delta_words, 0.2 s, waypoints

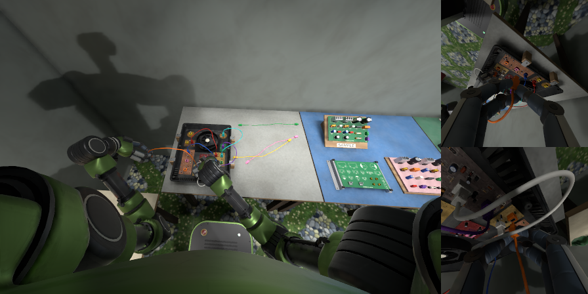R -119 731 318, -55 81 20, -55 -17 -82, 0, tips 0 -11 147, 12 10 144, -12 -2 137. L -315 604 333, 54 83 15, -45 14 88, 0, tips 0 9 147, 12 -11 143, -12 1 138. Base. Camera 802, 0 85 52, 100 0 0

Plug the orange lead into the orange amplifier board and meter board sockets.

R left 4 down 6 tipright 2t500520491i500475486m500497498 L right 0t500479489i500523488m500504498 B500500500
